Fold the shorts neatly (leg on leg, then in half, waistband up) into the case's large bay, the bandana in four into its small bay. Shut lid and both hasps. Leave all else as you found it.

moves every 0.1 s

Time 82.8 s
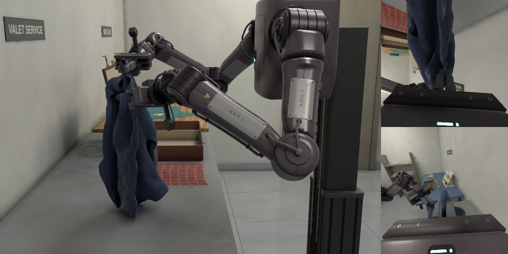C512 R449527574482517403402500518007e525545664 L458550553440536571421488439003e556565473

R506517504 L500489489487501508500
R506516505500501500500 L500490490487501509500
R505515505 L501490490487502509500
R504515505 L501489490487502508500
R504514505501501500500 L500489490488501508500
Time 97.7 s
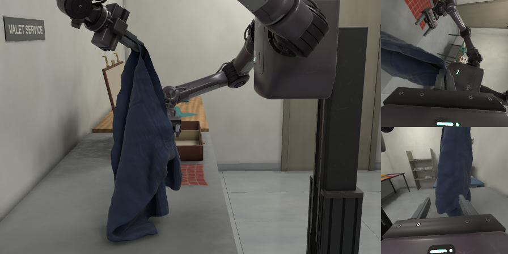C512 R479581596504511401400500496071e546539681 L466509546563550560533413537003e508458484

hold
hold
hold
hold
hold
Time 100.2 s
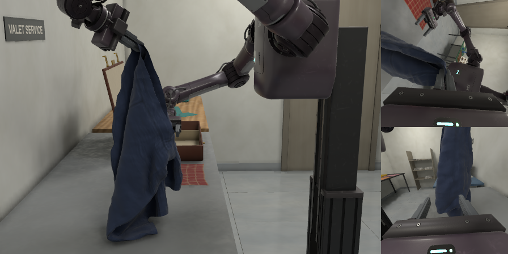C512 R479581596504511401400500496071e546539681 L466509546563550560533413537003e508458484

hold
R502499499500502500500 L500499499500499500500e498504498
R503498499500503500500 L499499500500497500500
R504499499500504500500 L498499500500496500500
R503499499500505500500 L497499500500495500500
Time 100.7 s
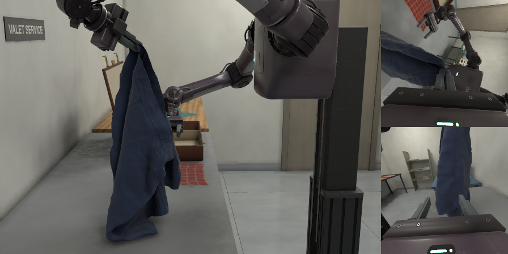C512 R479581596500511401400500500071e550540681 L465509546561550562532413538003e508459482

R503499500500506500500 L496499500500494500500
R503499500500506500500 L495499501501494500500
R504499499499506500500 L495499501501493500500
R504499499500507501500 L494499501500492500500
R504500499500508500500 L494499501500492500500
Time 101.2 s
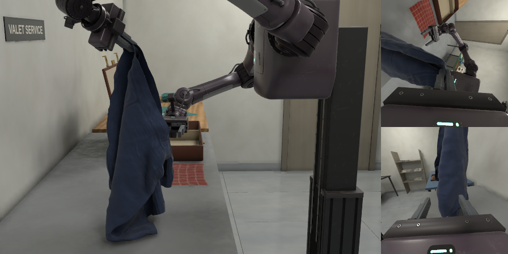C512 R481581596487511401401500513071e559540683 L461509547552550570526413542003e507464477

R504499500500508500500 L494499501500492500500
R504499500500509500500 L493499502500492500500
R504499500500509500500 L493499502501491500500
R504499500500508500500 L493500501501491500500
R504499499500508501500 L493499500500491500500
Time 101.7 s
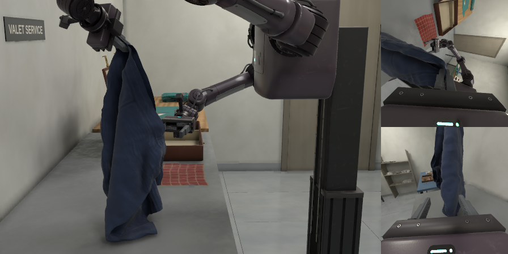C512 R482581597471511405404500529071e570540683 L456509549540549577519413546003e506473470

R504499499500508501500 L493499501500492500500
R504499500500508500500 L494499501500492500500
R504500501500508500500 L494499502500492500500
R504500501500508500500 L494499501500492500500
R504499500500507500500 L494499501501493501500
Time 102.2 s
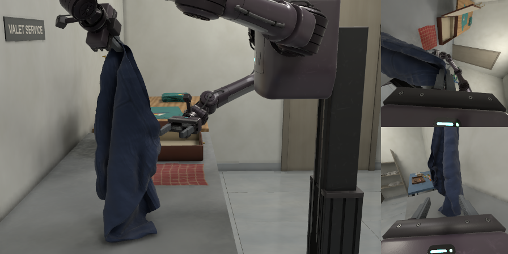C512 R484581597457511410410500543071e580539682 L451509550527550582512413549003e507480465

R504499500500507500500 L494499500501493501500
R503499500500506500500 L495499500500494500500
R503499500500505500500 L496498500500495500500
R503499501500504501500 L497498501500495500500
R502500501500503500500 L498499501500496500500
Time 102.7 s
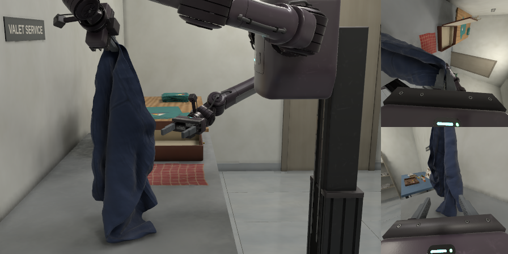C512 R485581598449511415414499552071e587539680 L448509550518550585507413550003e508485462

R502499500 L500499500
hold
L502498499501500500500
hold
hold
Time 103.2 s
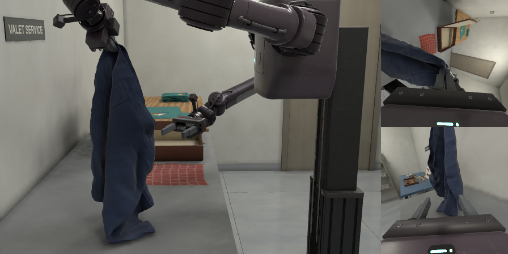C512 R485581598448511415415500552071e588539679 L448509550518550585506413549003e509486461

L502499500
hold
hold
L502499501
hold
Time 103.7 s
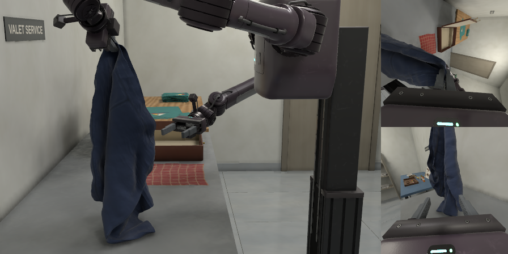C512 R485581598448511415415500552071e588539679 L448509550518550585506413549003e508486461

hold
hold
L502499499
hold
hold
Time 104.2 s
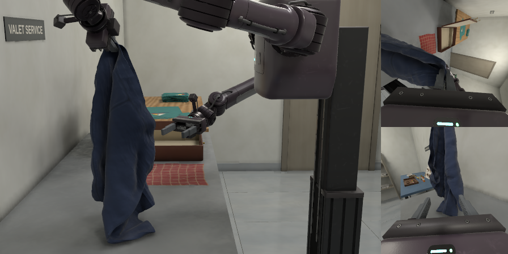C512 R485581598448511415415500552071e588539679 L448509550518550585506413549003e508486461

hold
hold
hold
hold
hold
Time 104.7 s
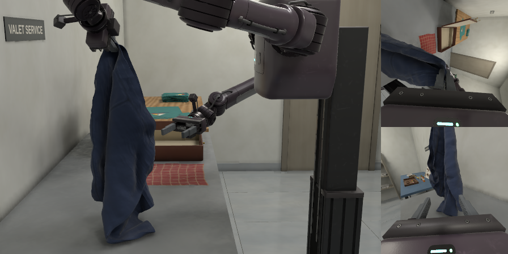C512 R485581598448511415415500552071e588539679 L448509550518550585506413549003e508486461

hold
hold
hold
hold
hold
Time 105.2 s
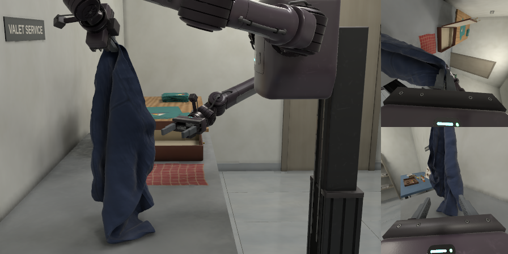C512 R485581598448511415415500552071e588539679 L448509550518550585506413549003e508486461

hold
hold
hold
hold
hold
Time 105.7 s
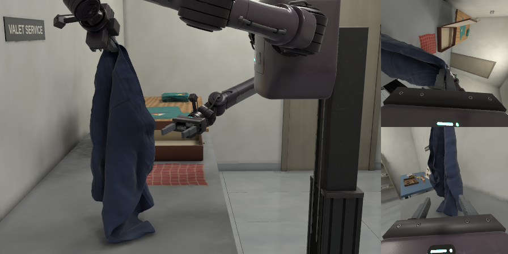C512 R485581598448511415415500552071e588539679 L448509550518550585506413549003e508486461

hold
hold
hold
R500500494499499501495
R498500488498498501500
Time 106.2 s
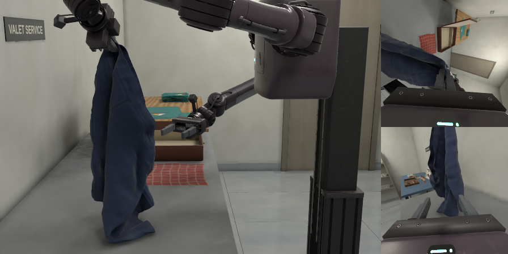C512 R484581596449510415414500551071e587540679 L448509550518550585506413549003e508486461

R496500484497497501500
R496500482497495501500
R495500479496494502500
R494501477496494502500
R494501475496494502500
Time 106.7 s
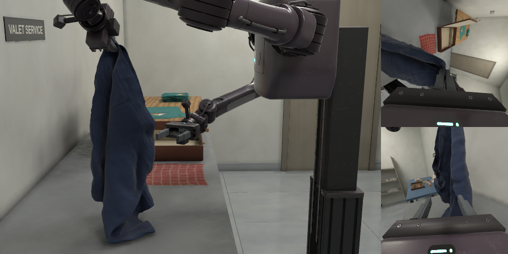C512 R481582585457502410410501543066e578548675 L448509550518550585506413549003e508486461

R494501474496494502500
R494500473495494502500
R494500473495493502500
R494501474496493502500
R494500476496494502500 L502499500
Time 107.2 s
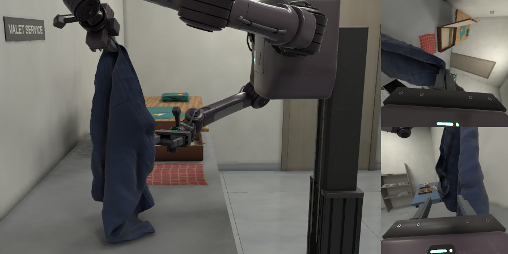C512 R476583570469492405405500531066e566558667 L448509550518550585506413549003e509486461

R495500479497495502500
R497500482497495501500
R497500485497496501500
R498500488498497501500
R500500493
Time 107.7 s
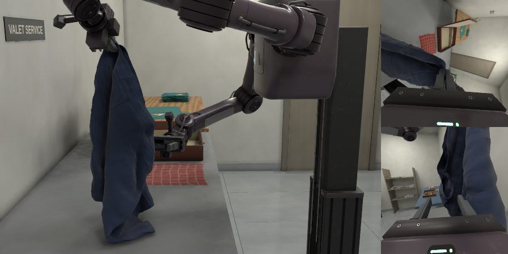C512 R474583561477486404403500524066e556561661 L448509550518550585506413549003e509486461

hold
R501499501
hold
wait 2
R501500501
R501500502
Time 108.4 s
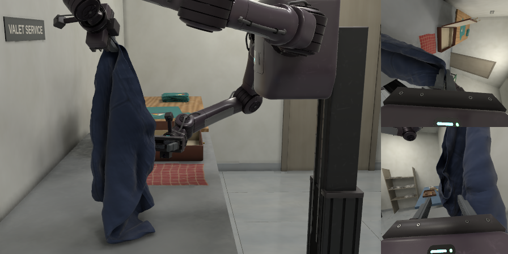C512 R474583561476486404403500524066e556562661 L448509550518549585506413549003e509486461

hold
hold
hold
hold
R500499495500500500494
R498498489
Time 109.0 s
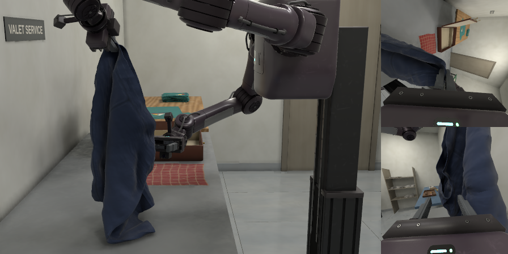C512 R473583560476487404403500524066e555562660 L448509550518550585506413549003e509486461

R496496484
R496496481
R496497480
R496496481
R496496484
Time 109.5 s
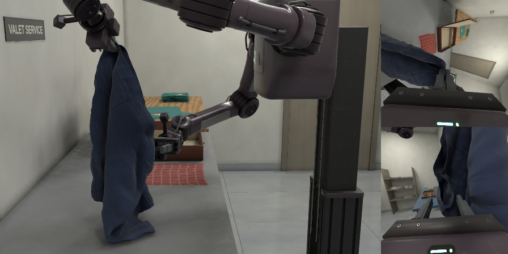C512 R470582550476486404403500524060e551564654 L448509550518550585506413549003e509486461

R498497488
R500498493
hold
hold
hold
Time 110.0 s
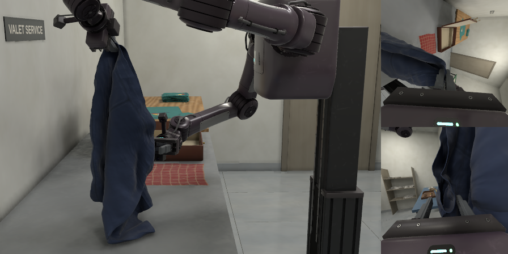C512 R470581547476487404403500524060e550565652 L448509550518549585506413549003e509486461

hold
hold
hold
hold
hold
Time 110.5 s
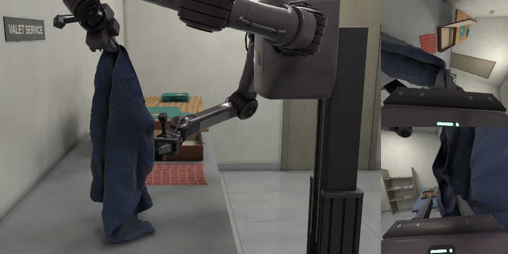C512 R470581547476487404403500524060e550565652 L448509550518549585506413549003e509486461

hold
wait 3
R501499501500500500460
R501499501500500500460
R501499500500500500460
hold
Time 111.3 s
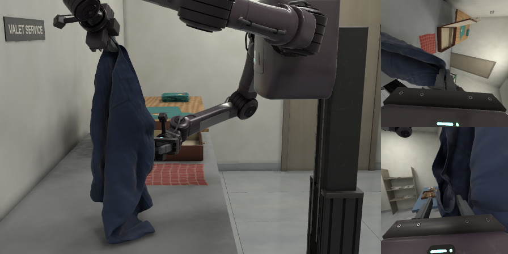C512 R470581547476487404403500524056e550565652 L448509550518549585506413549003e509486461

R502499500500500500460
R502499501500500501460
R501499501500500501490
R501500500500500500490
R501500500499500500492
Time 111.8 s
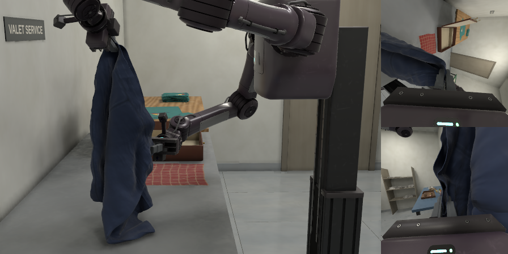C512 R470581547476487404403500524004e550565652 L448509550518549585506413549003e509486461

R501499501499500500495
R501499501500500500500
hold
hold
hold
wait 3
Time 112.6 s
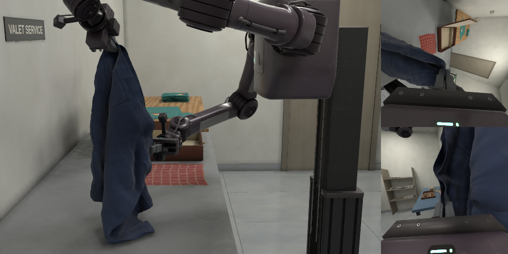C512 R470581547476486404403500524003e550565652 L448509550518549585506413549003e509486461

hold
hold
hold
R499496503502500500500 L501500499500498498500
R497493506503500501500 L500501498499496497500
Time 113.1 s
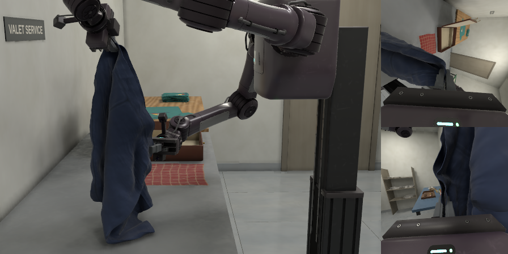C512 R469581548476487404403500524003e550565652 L448509550517549585505413549003e509486461

R495491508504499501500 L499502497499495496500
R494490509505499501500 L498503497500494495500
R493488510506500502500 L498503496500493494500
R492487511506500502500 L498503496499492494500
R491486513507499502500 L497504495499492494500
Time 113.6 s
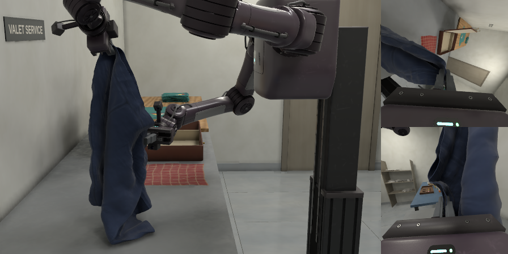C512 R465575553477496403403495523003e547562657 L446511548512549586490414550003e510490458

R490485514507499502500 L497505494499491493500
R489484515508499502500 L496505494499490492500
R489483515508500502500 L496506494499490492500
R489483516509499502500 L496505493499489492500
R488482517509499502500 L496506493499489491500
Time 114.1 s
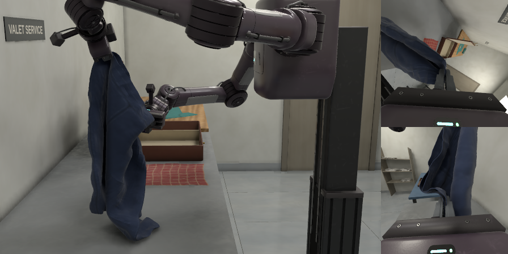C512 R458567561478511403403488520003e541555664 L443515544503550586468418548003e513494455

R487480518509499503500 L495506493499489491500
R487481518510499503500 L495507492499488490500
R487481518510499503500 L495506492499488490500
R487481518510500502500 L495506493498488491500
R486481519510500502500 L495506492498488491500
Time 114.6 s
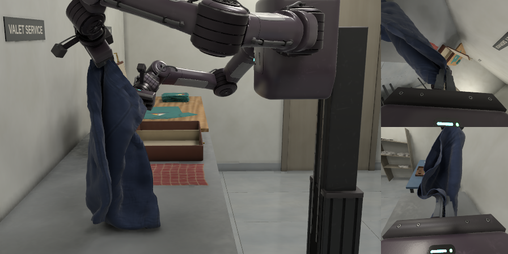C512 R450557571479528407403480516003e532545670 L439519540493553585444428540003e515497453

R486480519510499503500 L496507492499488490500
R487480518510499503500 L496507492499489490500
R487481518510499502500 L495507492499489491500
R487481518510499502500 L495507492499488491500
R488481518509499503500 L496506492499489491500
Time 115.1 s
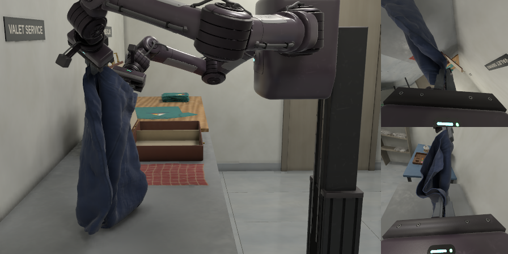C512 R442547581479545413404474510003e523534672 L435524535484557581424441527003e516499451

R489482517509500503500 L497506492498490492500
R489483516509500502500 L497506493498490492500
R489483515508499502500e484476498 L497505493499490492500
R490484515507499502500e485472500 L496505493499490492500
R491485514507500502500e488472501 L497505494499491493500
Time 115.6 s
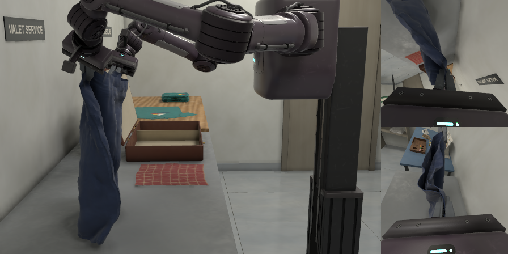C512 R435538590477557421405469504003e516521672 L432527531479562575412455512003e516500451

R492486513507500502500e489475499 L498504495499492494500
R493487512506500502500e490475499 L499504495499493495500
R494489510505499501500e492476498 L499503495500494495500
R495491509504499501500e491482496 L499503496500495496500
R496492506504500501500e494486496 L499502497500496497500
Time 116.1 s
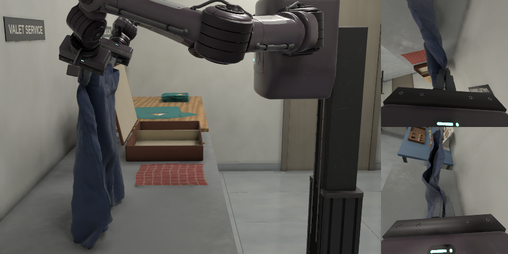C512 R430532596477565428406466500003e512509673 L431530528476565572407464501003e516500451

R499495503 L500500498500497498500
hold
hold
hold
hold
